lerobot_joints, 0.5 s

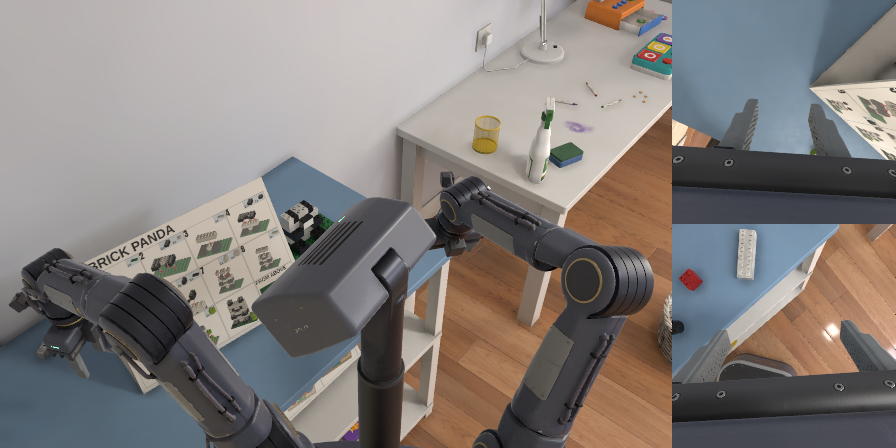R joints -11 21 16 96 -32 53 20, 509 -82 219, 37 13 -92, 33 -95 -1, 110. L joints 40 -4 -19 98 -12 69 26, 203 545 186, -1 -1 -100, 99 -13 0, 50. Torso joints 413. Base. Camera -468 -25 1193, 72 11 -68, 13 -99 -3
{"right_j1.pos": -11.0, "right_j2.pos": 21.5, "right_j3.pos": 16.2, "right_j4.pos": 95.6, "right_j5.pos": -32.3, "right_j6.pos": 52.7, "right_j7.pos": 20.0, "right_grip.pos": 100, "left_j1.pos": 40.4, "left_j2.pos": -3.6, "left_j3.pos": -18.9, "left_j4.pos": 98.3, "left_j5.pos": -12.2, "left_j6.pos": 68.5, "left_j7.pos": 25.8, "left_grip.pos": 45, "t1.pos": 413.0, "forward.pos": 0.0, "left.pos": 0.0, "turn_left.pos": 0.0}

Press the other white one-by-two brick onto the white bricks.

{"right_j1.pos": -11.0, "right_j2.pos": 21.4, "right_j3.pos": 16.2, "right_j4.pos": 95.6, "right_j5.pos": -32.3, "right_j6.pos": 52.8, "right_j7.pos": 20.1, "right_grip.pos": 100, "left_j1.pos": 46.4, "left_j2.pos": 21.5, "left_j3.pos": -21.3, "left_j4.pos": 73.7, "left_j5.pos": -0.8, "left_j6.pos": 67.8, "left_j7.pos": 17.6, "left_grip.pos": 45, "t1.pos": 413.0, "forward.pos": 0.0, "left.pos": 0.0, "turn_left.pos": 0.0}
